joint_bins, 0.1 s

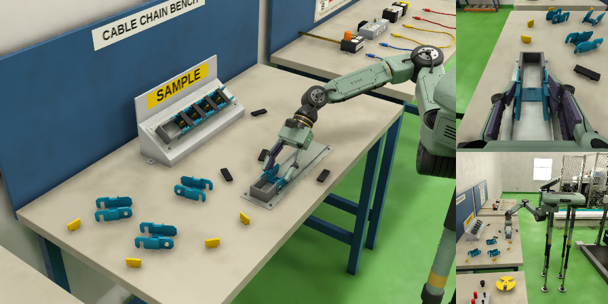R joints 57 106 -93 126 -35 39 -58, 579 232 41, -14 78 -61, 98 18 0, 57. Torso joints 602. Base. Camera -205 1179 930, 60 -57 -56, -69 -72 0

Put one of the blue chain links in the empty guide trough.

128 128 128 128 128 128 128 149 128 128 128 128
